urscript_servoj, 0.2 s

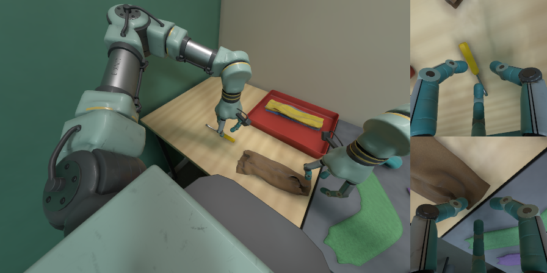R joints 110 30 -113 114 -104 86 -51, 442 -120 61, 0 0 -100, 25 -97 0, 40, tips 0 -28 147, 24 14 146, -24 14 146. L joints 116 46 -119 120 -105 88 -129, 426 228 72, 0 0 -100, -99 -17 0, 40, tips 0 28 147, 24 -14 146, -24 -14 147. Torso joints 252. Base. Camera 85 50 483, 49 41 -77, 64 -77 0
servoj([1.9178, 0.5225, -1.9638, 1.9820, -1.8138, 1.5010, -0.8928]) # right
rq_move(184) # right
set_thumb([0.000, -0.028, 0.147]) # right
set_index([0.024, 0.014, 0.146]) # right
set_middle([-0.024, 0.014, 0.146]) # right
servoj([2.0258, 0.8083, -2.0695, 2.0877, -1.8259, 1.5311, -2.2463]) # left
rq_move(183) # left
set_thumb([0.000, 0.028, 0.147]) # left
set_index([0.024, -0.014, 0.146]) # left
set_middle([-0.024, -0.014, 0.147]) # left
set_torso([0.252])
set_base([0.000, 0.000, 0.0000])

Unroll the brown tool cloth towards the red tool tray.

servoj([1.9256, 0.5280, -1.9613, 1.9921, -1.8097, 1.5066, -0.8920]) # right
rq_move(185) # right
set_index([0.024, 0.014, 0.147]) # right
servoj([2.0150, 0.7606, -2.0324, 2.1090, -1.8183, 1.5307, -2.1398]) # left
rq_move(182) # left
set_thumb([0.000, 0.029, 0.147]) # left
set_base([0.000, 0.000, 0.0002])
